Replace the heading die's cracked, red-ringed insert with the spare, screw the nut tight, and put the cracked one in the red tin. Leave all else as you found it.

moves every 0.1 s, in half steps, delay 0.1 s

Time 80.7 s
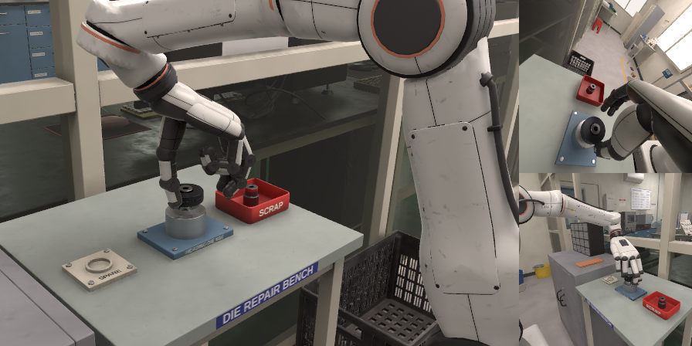C521 R475588460500600500586500552075t516514677i534610678m509610677r486557594l470556584e533509382

R488500551502488501500t510505500
R506498551502486501500t507509500
R520498544502486501500t503511500
R534498534502486501500t499513499
R544498521502486501500t495513499
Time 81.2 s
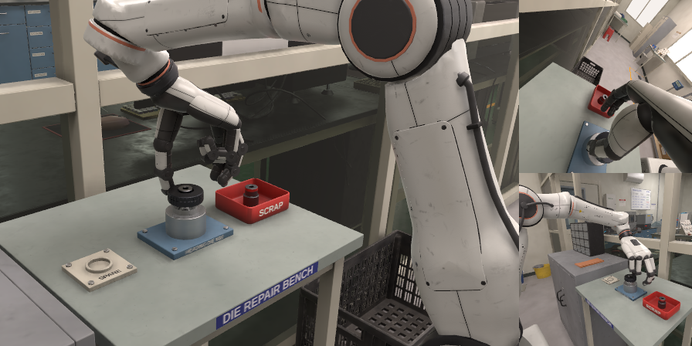C521 R476588472501600499579500562071t531518677i534610678m509610677r486557594l470556584e533509385

R545498502502486501500t492510499
R543498484500486500500
R532498469500486500500t487500500
R518498461500484500500t488494500
R500500456500484500500t489490501
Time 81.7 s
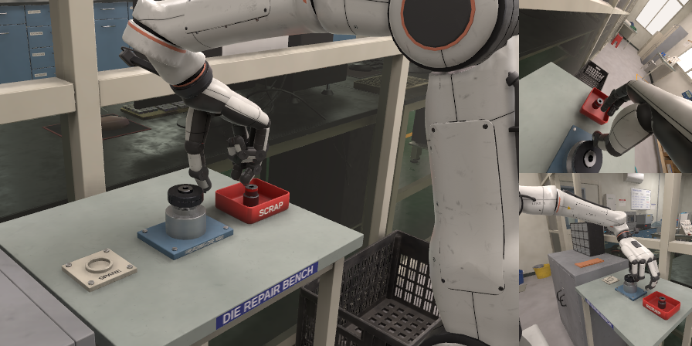C521 R485588470500600500572500570054t524535675i534610678m509610677r486557594l470556584e541506379

R484500454500486500500t493486501
R468500465500486500500t499484502
R457502477500486500500t504485502
R450502494500486500500t508489502
R451500510500488500500t511495501
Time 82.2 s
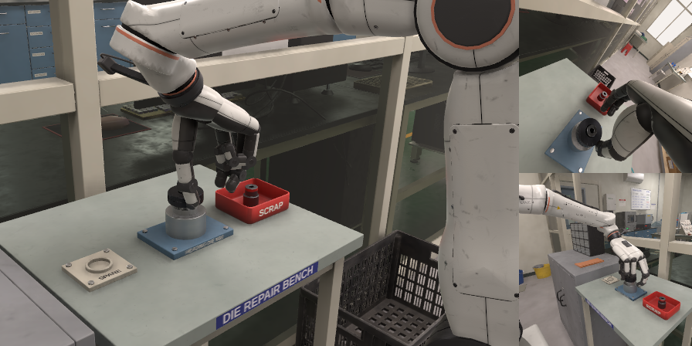C521 R476588462500600500560500580073t512516676i534610678m509610677r486557594l470556584e544505375

R459500527500488500500t511500501
R469500540500488500500t510504500
R485500546499486502500t507508500
R501500547500486503500t504511500
R519498546502486501500t500513499
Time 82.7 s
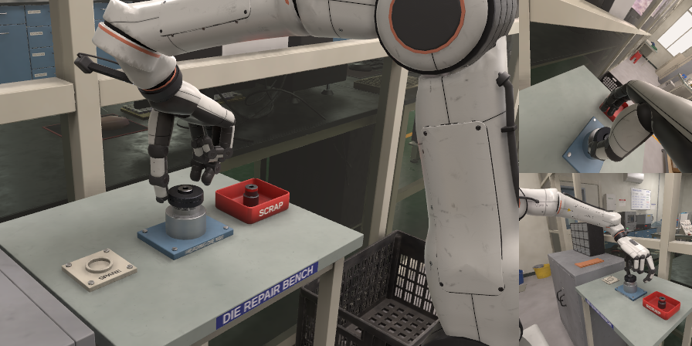C521 R469588471500600499550501587076t528513677i534610678m509610677r486557594l470556584e538507380

R532498535502486501500t496514499
R542498520502486501500t492512499
R547498504502486501500t490507500
R543498484502484501500t487500500
R534498470500484500500t487494500
